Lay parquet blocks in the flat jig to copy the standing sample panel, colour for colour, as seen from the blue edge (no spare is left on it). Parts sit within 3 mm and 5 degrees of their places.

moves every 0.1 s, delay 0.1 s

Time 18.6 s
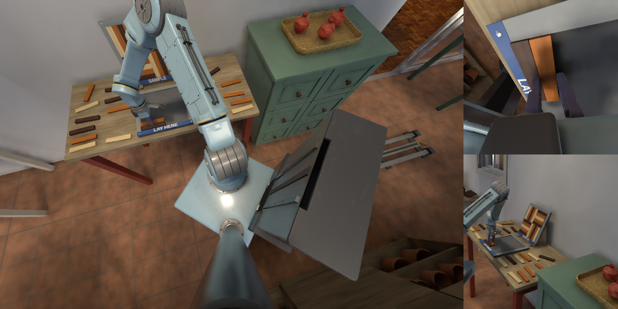C569 R402662356505599484472516595028e457554368

hold
hold
R500499499
R501498498
hold
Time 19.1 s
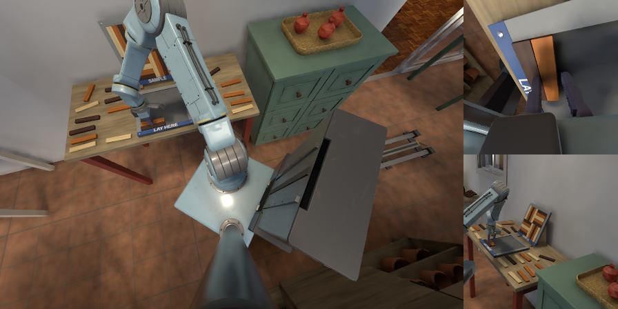C569 R402662356505599484472516595030e457554368

R500499500
hold
hold
R500492500e505498501
R498484499
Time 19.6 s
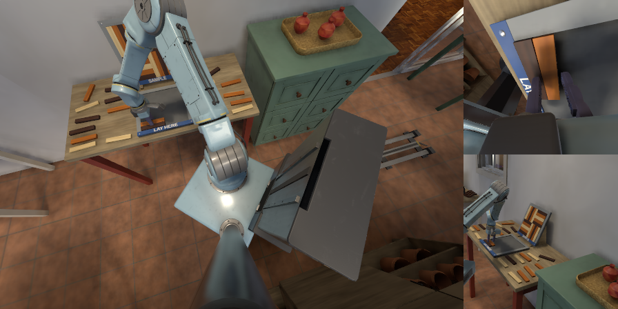C569 R403661355505599484472517595030e458554368

R491480495501500500500
R481481490503501501500
R471484484504501501500
R464488480504501501500
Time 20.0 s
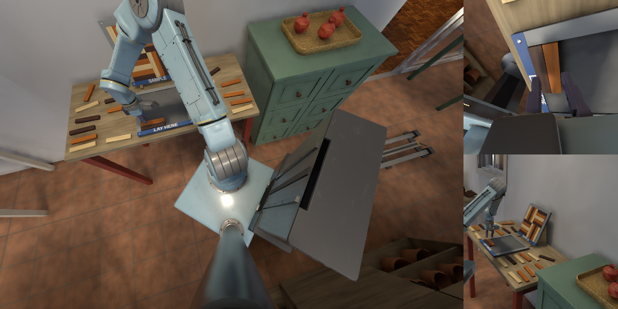C569 R397653353504599487473514595030e457550364

R460493477503501501500
R458498477503501501500
R458504478504502501500
R458508477504502501500e465516482
